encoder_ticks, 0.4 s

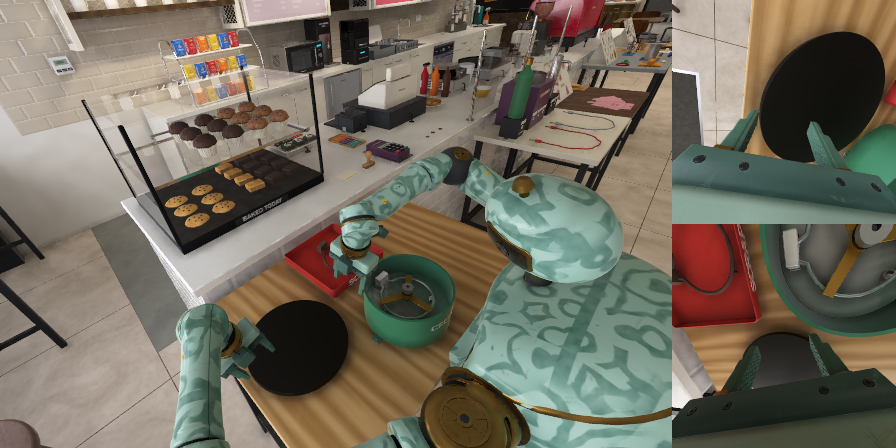R joints 131 1 -101 89 -103 94 -39, 493 70 143, 18 2 -98, -98 -11 -19, 68. L joints 100 67 -80 95 137 -104 61, 533 345 68, 0 -31 -95, 0 -95 31, 69. Torso joints 195. Base. Camera 90 442 730, 61 -52 -59, -69 -72 -8
3536,2055,901,3063,876,3121,1608,68,3186,2807,1134,3126,3603,860,2742,69,195,0,0,2048

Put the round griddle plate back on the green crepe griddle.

3449,2030,911,2945,915,2980,1018,68,3186,2807,1134,3125,3604,860,2741,69,195,0,0,2048
